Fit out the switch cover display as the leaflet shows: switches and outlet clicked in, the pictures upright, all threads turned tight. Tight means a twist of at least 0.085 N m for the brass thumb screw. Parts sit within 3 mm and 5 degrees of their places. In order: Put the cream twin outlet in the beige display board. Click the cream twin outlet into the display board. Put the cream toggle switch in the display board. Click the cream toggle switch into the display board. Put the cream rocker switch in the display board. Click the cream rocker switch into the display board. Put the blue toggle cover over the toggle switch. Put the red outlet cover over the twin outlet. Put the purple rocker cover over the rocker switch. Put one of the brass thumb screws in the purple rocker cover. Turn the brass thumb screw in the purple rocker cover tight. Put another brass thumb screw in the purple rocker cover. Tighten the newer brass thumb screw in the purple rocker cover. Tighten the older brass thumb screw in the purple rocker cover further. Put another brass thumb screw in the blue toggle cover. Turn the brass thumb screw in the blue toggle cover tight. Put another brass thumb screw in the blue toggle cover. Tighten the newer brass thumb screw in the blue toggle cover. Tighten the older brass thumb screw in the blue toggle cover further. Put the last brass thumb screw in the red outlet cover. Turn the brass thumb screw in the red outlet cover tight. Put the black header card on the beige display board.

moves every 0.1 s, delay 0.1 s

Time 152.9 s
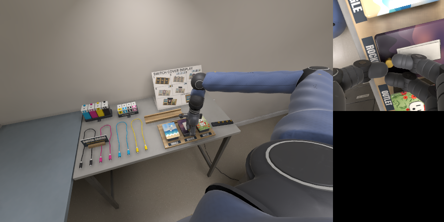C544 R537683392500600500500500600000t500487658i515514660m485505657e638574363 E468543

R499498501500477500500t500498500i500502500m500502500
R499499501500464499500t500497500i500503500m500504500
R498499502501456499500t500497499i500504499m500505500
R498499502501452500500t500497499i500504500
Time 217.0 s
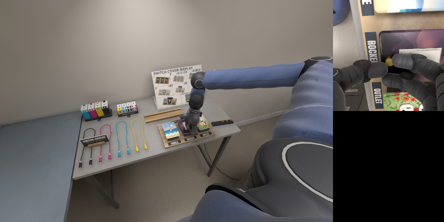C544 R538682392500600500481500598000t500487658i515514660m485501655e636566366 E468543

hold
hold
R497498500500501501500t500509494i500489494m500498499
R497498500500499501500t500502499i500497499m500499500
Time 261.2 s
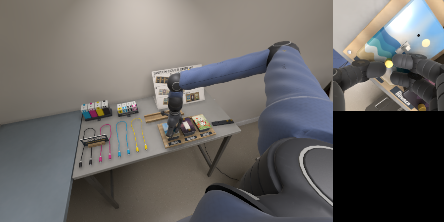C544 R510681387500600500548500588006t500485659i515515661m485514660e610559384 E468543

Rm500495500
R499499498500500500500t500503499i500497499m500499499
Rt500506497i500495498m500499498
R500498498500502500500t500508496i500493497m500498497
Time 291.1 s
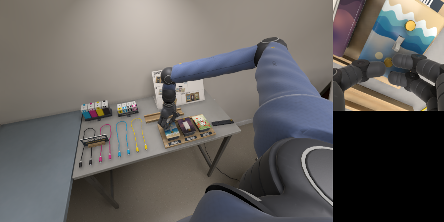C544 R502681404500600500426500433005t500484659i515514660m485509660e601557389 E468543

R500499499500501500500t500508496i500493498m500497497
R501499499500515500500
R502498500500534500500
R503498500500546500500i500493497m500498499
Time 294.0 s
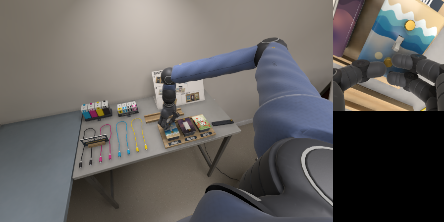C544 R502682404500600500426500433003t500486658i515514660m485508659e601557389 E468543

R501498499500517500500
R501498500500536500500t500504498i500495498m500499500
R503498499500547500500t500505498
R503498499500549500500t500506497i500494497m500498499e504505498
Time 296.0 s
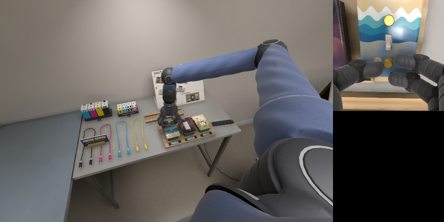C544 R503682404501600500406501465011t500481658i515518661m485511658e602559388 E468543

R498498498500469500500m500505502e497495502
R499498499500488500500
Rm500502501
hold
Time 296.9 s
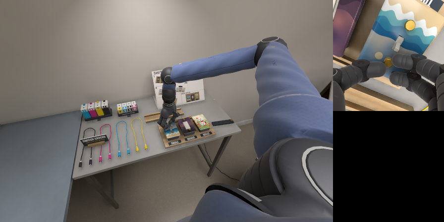C544 R502681404500600500425500433005t500485659i515514660m485512660e600556389 E468543

Rm500495500
Rt500503498i500498498m500500499
Rt500506497i500494497m500499498
R500498499501502500500t500508496i500492497m500498497
R501498499500518500500t500505498i500495498m500499499
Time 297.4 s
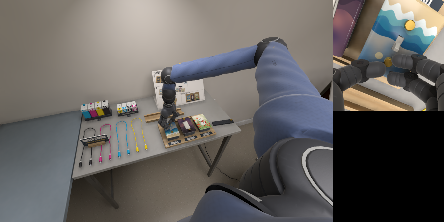C544 R502681404500600500425500433004t500485658i515514660m485508659e600556389 E468543

R502498499500537500500t500502499i500496499m500501501
R503498499500547500500e504506498
R503498498500549500500t500503498i500496498m500501500
R503499498500550500500t500505497i500495497m500499499
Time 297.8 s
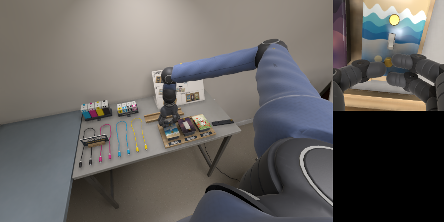C544 R503682404501600500404501473003t500485659i515514660m485508659e602558388 E468543

R503499497500549500500i500495497e507505497
R503498497500549501500t500506497i500494497m500498499
R502498496500548501500
R501498496500544500500t500505497i500495497e504504498
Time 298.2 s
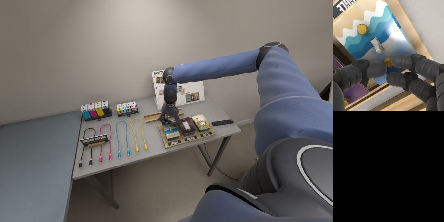C544 R504682404500600500411500545002t500485658i515513660m485507658e604561387 E468543

R500498497500528500500t500501499i500498499m500501500e500499500
R499498498500508500500t500499500i500501500
R498498499500483500500t500497500i500502500m500504500
R497499500500463500500t500496500i500503500m500505501
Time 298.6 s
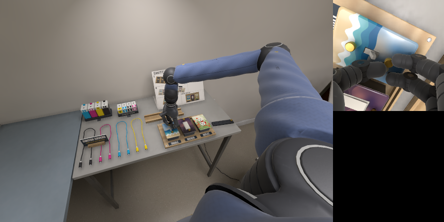C544 R505681404500600500437500578003t500485658i515514660m485507658e605561387 E468543

R496499501501454500500t500496500i500503500
R497498500501452500500e495497502
R497498499500452500500t500499500i500501500m500502500
R496498499500451500500t500501500m500504501e496495502
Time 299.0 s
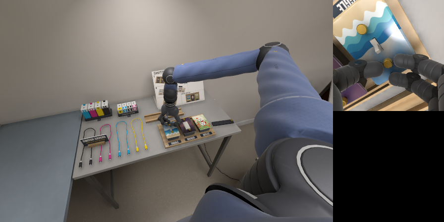C544 R504682404500600500404500526011t500481658i515517661m485512658e603560387 E468543

R496499498501451500500m500504501e496495502
R497498498501451500500m500504501e496496502
R497498497500454499500t500505500i500495499m500497501
R498498498500471499500t500505500
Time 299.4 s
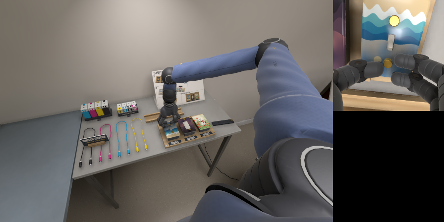C544 R502681404500600500411500455012t500482658i515517661m485515659e602557388 E468543

R499499498500489500500i500495500
Rt500499500i500500501m500495500
Rt500498500m500495500
Ri500500499m500495500
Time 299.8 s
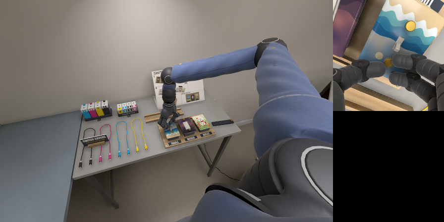C544 R502681404500600500426500433005t500485659i515514661m485511660e601557389 E468543

Rt500503499i500497498m500500499
Rt500506497i500494497m500499498
R500498499500504500500t500508496i500493497m500498497
R501498500500521500500
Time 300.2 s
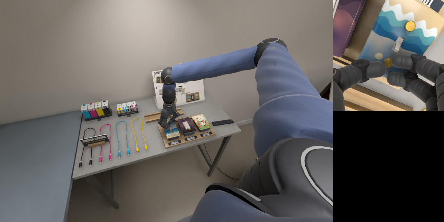C544 R502682404500600500425500433003t500485658i515513660m485508659e601557389 E468543

R501498500500539500500t500507497i500493497
R502498499500547500500m500498500
R503498499500549500500
R503498498500549500500i500493497e504501498
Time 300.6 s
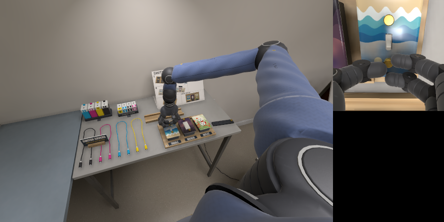C544 R503682404500600500401500484000t500486658i515513660m485505657e602560388 E468543

R502498498500549500500
R502498497500549500500e504503498
R502498496500548500500
R501498496500543500500t500504498i500495498
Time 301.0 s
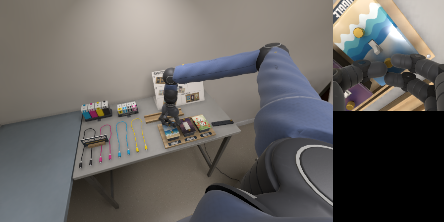C544 R505682404500600500416500555000t500486658i515513660m485504657e604561387 E468543

R500498497500527500500t500501499i500498499e502503499
R499498498500506500500t500499500i500501500m500501500
R498498499500480500500t500497500i500502500m500503500
R497498500501461500500t500496500i500503500m500504500e495497502
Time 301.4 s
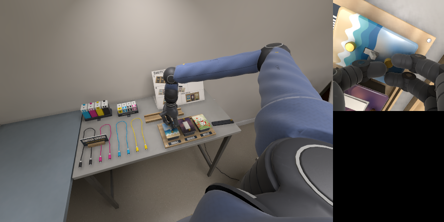C544 R505681404500600500434500575001t500485659i515514661m485505657e605561387 E468543

R496499500501453499500t500496500i500504500m500506501
R496499500500452499500t500496500m500509502
R497499500500452500500i500501500m500508502e498496501
R497498499500451500500t500499500
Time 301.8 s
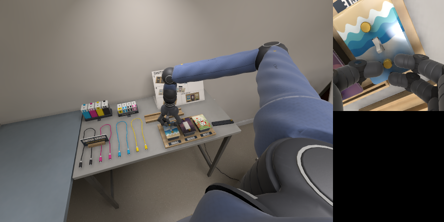C544 R504682404501600500401501516012t500480659i515518661m485512659e603560388 E468543

R497497498501451500500t500501500i500499499m500503501
R497499497500451500500e496496502
R497499497500455500500t500507500i500494500m500496501
R497498498500473500500t500506500i500495500
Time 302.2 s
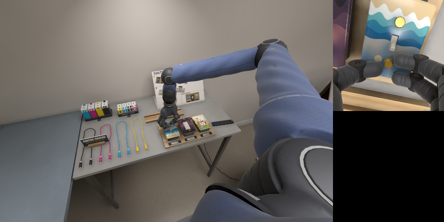C544 R502682404500600500416500446013t500481659i515517660m485516660e601558388 E468543

R499498498501491500500t500505500i500495500m500495500
Rt500499500i500500499m500495500
Rm500495499
Rt500501499i500498499m500499500
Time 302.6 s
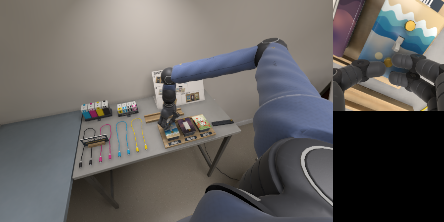C544 R502682404500600501426500433005t500484659i515514661m485510660e601557388 E468543

Rt500505497i500495498m500499498
Rt500508496i500493497m500498497
R500498499500505500500m500497497
R501498499500522500500t500507496i500493497
R502498500500540500500m500498500e502504499
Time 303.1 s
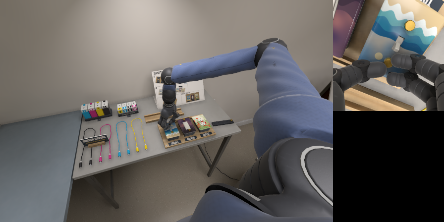C544 R502682404500600501425500434002t500486658i515513660m485508658e601557388 E468543

R502498499500548500500
R502498499500549500500
R503498498500549500500i500493497m500499500e504506498
R503498497500549500500
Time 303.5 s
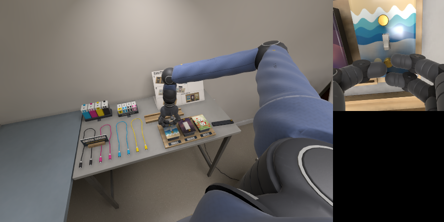C544 R503682404500600500400500495000t500486658i515512660m485506657e602560388 E468543

R502497497500549500500e504504498
R502498496500548500500
R501498496500542500500t500504498i500495498
R500497497500525500500t500501499i500499499
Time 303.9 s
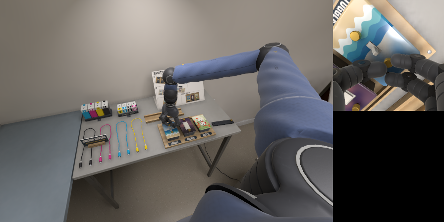C544 R505682404501600500422500563000t500486658i515513660m485505657e604561387 E468543

R499498498500503500500t500499500i500501500m500501500e500500500
R497498499500478500500t500497500i500502500m500503500e498497501
R496498500501460500500t500496500i500503500m500505500
R496498500501452500500t500496499i500504499m500505500e496495502
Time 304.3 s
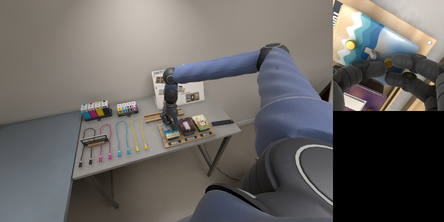C544 R505682404500600500428500569003t500484659i515514660m485506657e604561387 E468543

R497499500500452500500i500502499
R497498500500452500500t500498499i500501500
R497498499500451500500t500500501m500503500e496495502
R497498498501451499500t500501501m500505502
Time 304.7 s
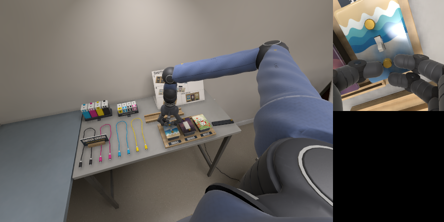C544 R503681404500600500400500505010t500481658i515517660m485511657e603559388 E468543

R496498497501451499500m500505502
R496499497500456500500m500504502
R498499498500475500500
hold
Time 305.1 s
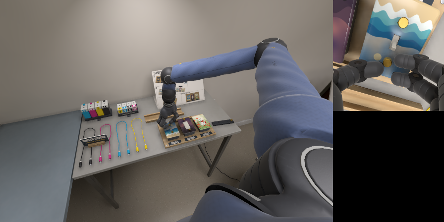C544 R502681404500600500421500438012t500481659i515517660m485515659e601557389 E468543

R500498498500499500500m500501501
hold
hold
Rt500505500i500495500m500495500
hold
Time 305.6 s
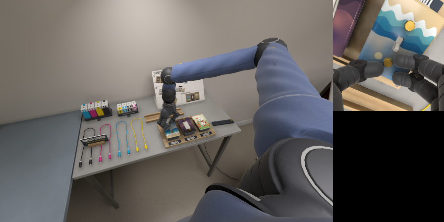C544 R502681404500600500426500433013t500481659i515517660m485517660e601557389 E468543

R500499499t500505500i500495500m500495500
Rt500499500i500498500m500495500
Ri500500499m500495500
Rt500500499i500499499m500500499
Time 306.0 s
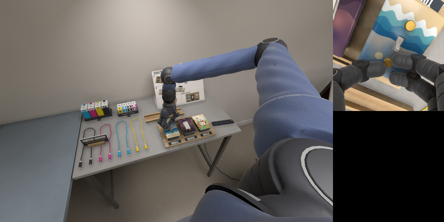C544 R502681404500600500426500433005t500485659i515514661m485511660e601557389 E468543

Rt500504498i500497499m500499499
Rt500507497i500495498m500498498
R500498499500506500500t500508496i500494497m500496498
R501498499500525500500i500494497
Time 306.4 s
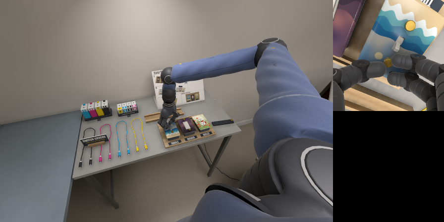C544 R502681404500600500425500434003t500486658i515513660m485508659e601557389 E468543

R502498500500542500500t500507496i500493497m500497499
R503498499500548500500
R503498498500549500500i500492497
R503497498500549500500e502498499
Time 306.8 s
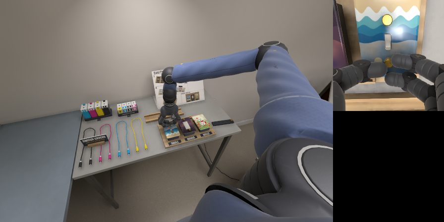C544 R503681404500600500401500488000t500487658i515513660m485505657e602560388 E468543

R503498497500549500500
R502498497500549500500
R502498496500548500500e504504498
R501498496500540500500t500504498i500495498
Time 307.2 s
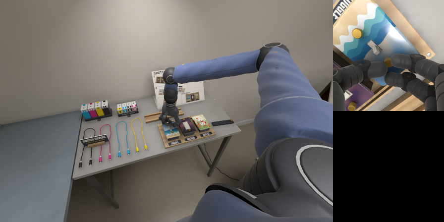C544 R505682404500600500418500558000t500487658i515513660m485505657e604561387 E468543

R500498497500522500500t500501500i500499500
R499498498500500500500t500499500i500501500m500501500
R497498499501476500500t500497500i500502500m500503500
R496498500501459500500t500496499i500503499m500505500
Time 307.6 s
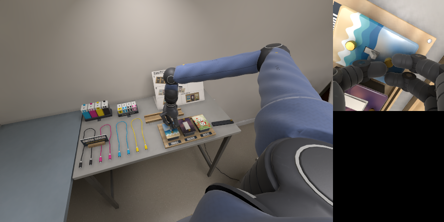C544 R505682404500600500432500573001t500486659i515514661m485505657e605562387 E468543

R496498500500453500500t500495500i500504500m500508501e496496502
R496498500500452499500i500503500m500508502e494495503
R496498500500451499500t500498500i500501500m500507502e496496502
R497498499500451500500t500501500e496495502
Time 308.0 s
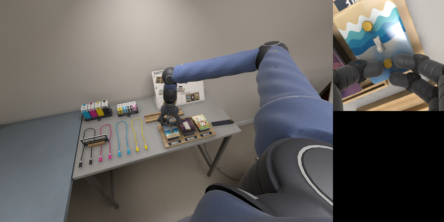C544 R504682404500600500402500521011t500481659i515517660m485512658e603560388 E468543

R497498498500451500500t500501500m500503501
R497499497501451500500
R497499497501458500500t500506500i500495500m500496501
R498498498500477500500
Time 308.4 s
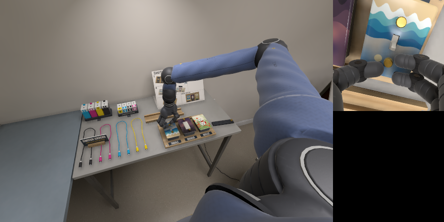C544 R502681404500600500418500443013t500481659i515517660m485516660e601558388 E468543

R499498498500493500500i500495500m500495500
Rt500499500i500498500m500495500
Ri500500499m500495500
Rt500501499i500498499m500500499
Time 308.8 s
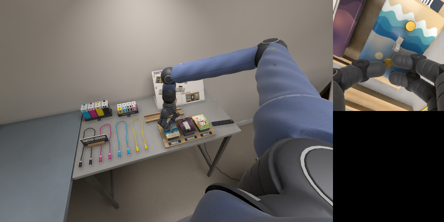C544 R502681404500600500426500433005t500485659i515514661m485511660e601557388 E468543

Rt500504497i500496498m500499498
Rt500506497i500495498m500499498
R500498499500508500500t500504498i500497499m500499500e499498501
R501498500500527500500
R502498500500542500500
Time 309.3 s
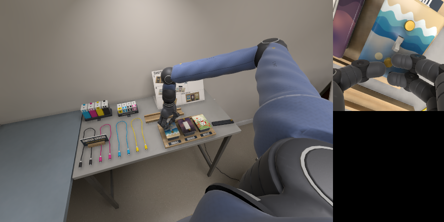C544 R502681404500600500423500437003t500485659i515513660m485509659e601557388 E468543

R503498499500548500500t500504498i500496498e504506498
R503498499500549500500t500505497i500495498m500499499
R503499498500549500500t500506497m500498499
R503499497500549500500t500507496i500494497m500497498e504505498
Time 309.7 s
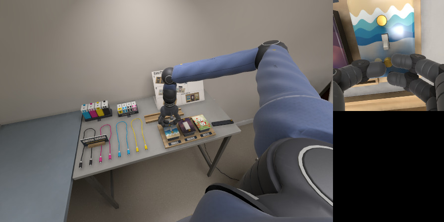C544 R503682404500600500400500499003t500485659i515513660m485509659e602560388 E468543

R502499497500549500500
R502499496500548500500i500493496
R501499496500539500500t500504498i500496498
R500499497500521500500t500501500i500499500m500501501e502502499
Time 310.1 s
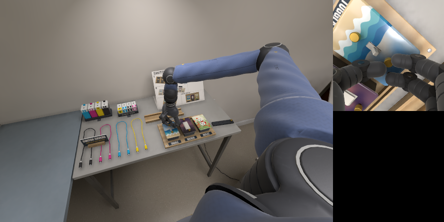C544 R505682404501600500425500566002t500485659i515513660m485506657e604561387 E468543

R498498498500498500500t500498500i500501500m500503501
R497498499501473500500t500497500i500503500m500504501
R497499500501458500500t500495500i500504500m500505501e498497501
R497499501500453500500m500504500
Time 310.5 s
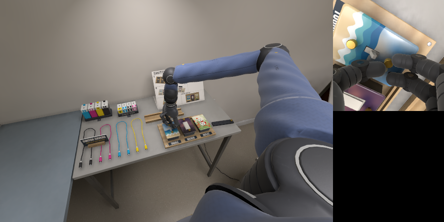C544 R505682404500600500425500567005t500484659i515514661m485508658e604562387 E468543

R496498501500452500500m500504500
R496499499500452500500t500500499m500505501e496495502
R496498498500451500500m500505501e494494503
R497497498501450500500t500501500i500500499e496495502
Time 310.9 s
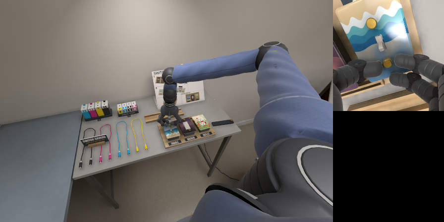C544 R503682404500600500400500501012t500480659i515518661m485513659e602560388 E468543

R497499497501450500500m500502501
R497498497500460500500t500506501i500494500m500496501
R498499497500480499500i500495500
R499498499t500505500i500495500m500495500
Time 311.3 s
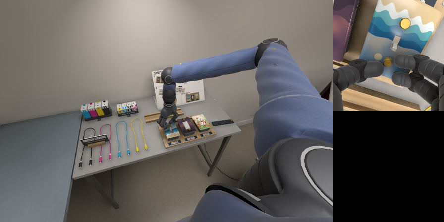C544 R502681404500600500422500437012t500482659i515517660m485516660e601557389 E468543

R499498499500500500500t500499499i500495500m500495500
Ri500499500m500495500
Rt500501499i500499499m500500499
Rt500504498i500498498m500500499
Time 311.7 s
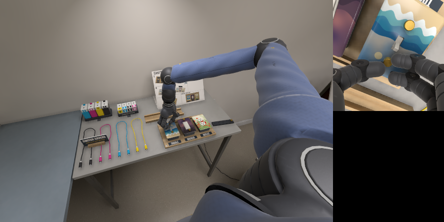C544 R502681404500600500425500433005t500483659i515513661m485510660e600557389 E468543

R500499499t500506498i500497498m500499499
R500499499500509500500t500504498m500499499
R501499499500528500500
R502499499500543500500t500504498i500496498m500499499
